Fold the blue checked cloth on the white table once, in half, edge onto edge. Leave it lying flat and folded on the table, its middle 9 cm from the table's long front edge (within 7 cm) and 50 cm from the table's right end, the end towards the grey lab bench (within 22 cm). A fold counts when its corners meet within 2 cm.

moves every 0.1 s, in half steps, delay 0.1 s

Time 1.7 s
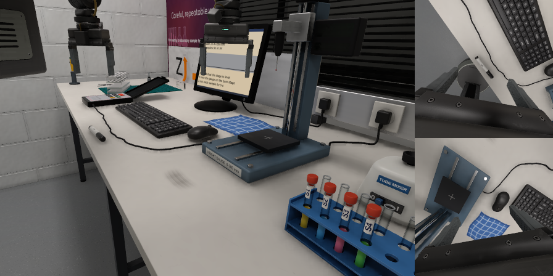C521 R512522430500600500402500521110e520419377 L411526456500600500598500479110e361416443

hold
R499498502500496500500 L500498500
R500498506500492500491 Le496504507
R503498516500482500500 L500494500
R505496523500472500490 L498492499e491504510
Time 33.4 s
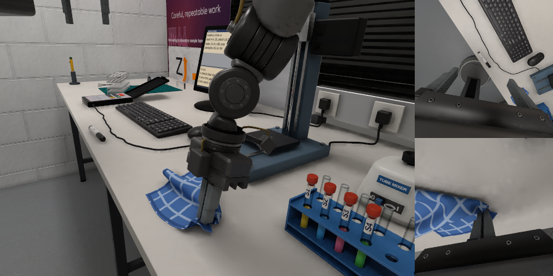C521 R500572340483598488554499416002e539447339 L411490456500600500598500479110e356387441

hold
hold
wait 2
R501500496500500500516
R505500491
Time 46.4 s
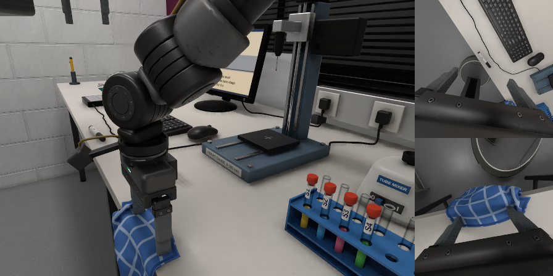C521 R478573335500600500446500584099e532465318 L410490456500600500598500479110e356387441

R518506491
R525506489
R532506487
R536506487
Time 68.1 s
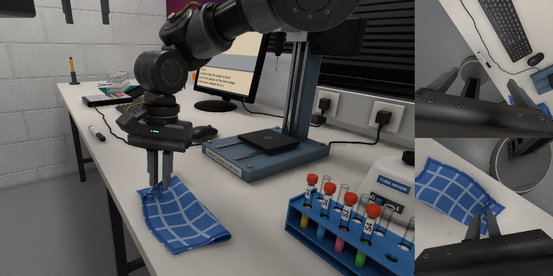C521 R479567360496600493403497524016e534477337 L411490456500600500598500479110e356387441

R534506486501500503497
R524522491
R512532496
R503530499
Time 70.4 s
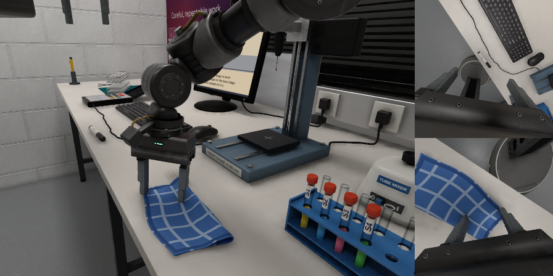C521 R478573359495600494403497524071e532479334 L410490456500600500598500479110e356387441

R491502501499500502497
hold
R497502501499500502490
R497502501
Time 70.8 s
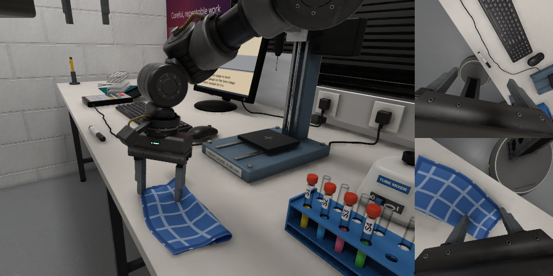C521 R478573359495600493403497524060e532480335 L411490456500600500598500479110e356387441

R497502501499500502510
hold
hold
hold
hold
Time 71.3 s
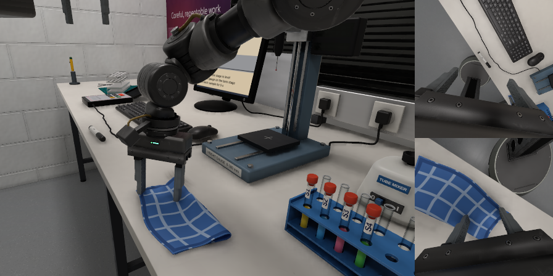C521 R477573359495600493403496524070e532480335 L410490456500600500598500479110e356387441

hold
R500496500
R502488501
R503474499
R505462497502498501500
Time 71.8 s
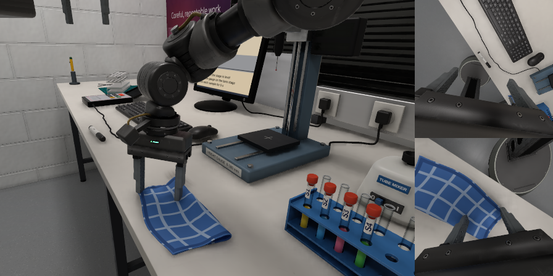C521 R478571359494600493403496524070e533479336 L411490456500600500598500479110e356387441

R513450494504492501500
R524444491506488502500
R536442487507482504500
R544440483508476507500
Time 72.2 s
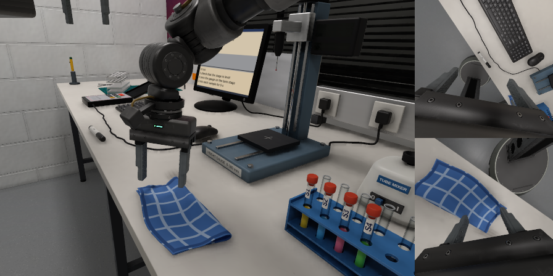C521 R481562358494600495402495518070e537463334 L411490456500600500598500479110e356387441

R548440482510474508500
R547440484512474508500
R549442485513474506500
R545448485511476506500
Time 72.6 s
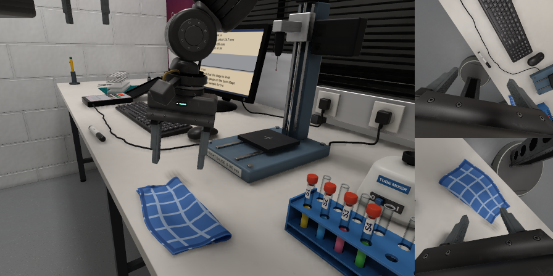C521 R490550354489599500401489500070e537430338 L411490456500600500598500479110e356387441

R534462488507482504500
R520476492505490504500
R509488497
hold
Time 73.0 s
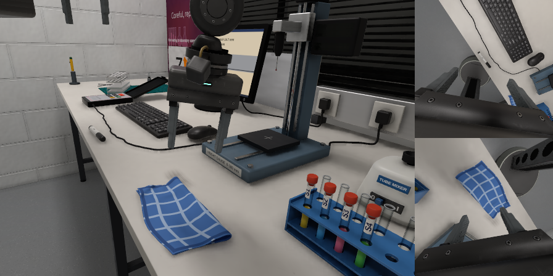C521 R496543352486599504401487489070e534418338 L411490456500600500598500479110e356387441

hold
hold
hold
hold
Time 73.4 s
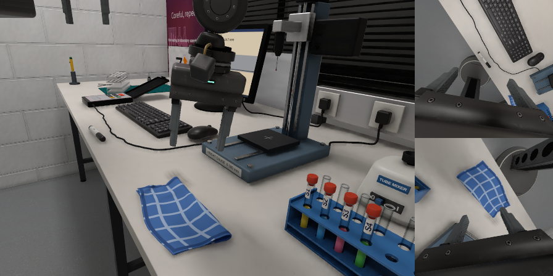C521 R496543352486599504402487489070e534418338 L411490456500600500598500479110e356387441

hold
hold
hold
hold
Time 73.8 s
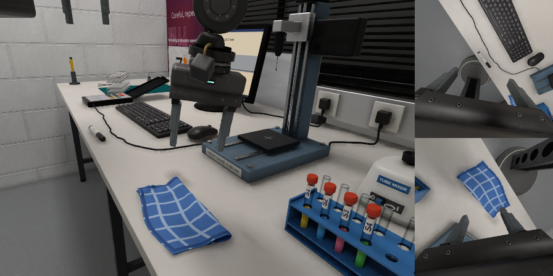C521 R496543352486599504402487489070e534418338 L411490456500600500598500479110e356387441

done
